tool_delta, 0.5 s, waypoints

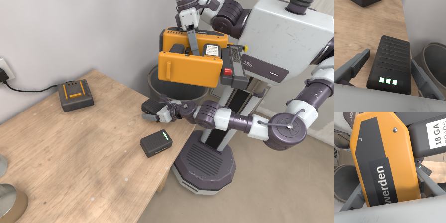R 148 311 578, 42 89 -18, -21 -10 -97, 86. L 12 618 547, -63 59 51, 63 0 78, 104. Camera 1526, 10 75 66, 99 -13 0

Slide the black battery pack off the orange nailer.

R503501494495501498490 L511501471500500500500
